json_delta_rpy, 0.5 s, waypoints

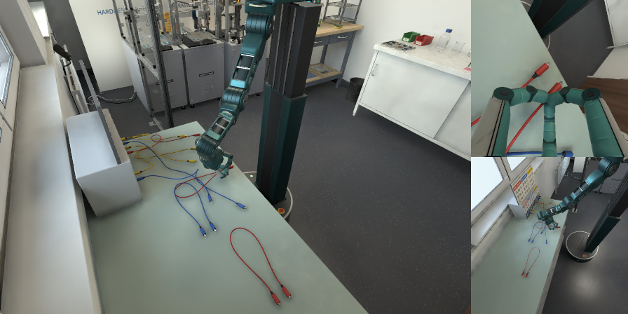R 372 265 37, -61 -1 -79, -42 85 32, 1, tips 0 -11 137, 5 3 133, -9 5 137. Base. Camera 748 990 792, -38 -66 -64, -88 48 2

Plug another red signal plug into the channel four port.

{"arm": {"position": {"x": 93.4, "y": -23.2, "z": 26.8}, "rotation": {"roll": 5.3, "pitch": 4.4, "yaw": -42.3}, "grip": 0.00, "thumb": {"thumb_x": 0.0, "thumb_y": 9.3, "thumb_z": -6.6}, "index": {"index_x": -8.4, "index_y": -5.0, "index_z": -6.5}, "middle": {"middle_x": 13.5, "middle_y": -8.0, "middle_z": -11.5}}}
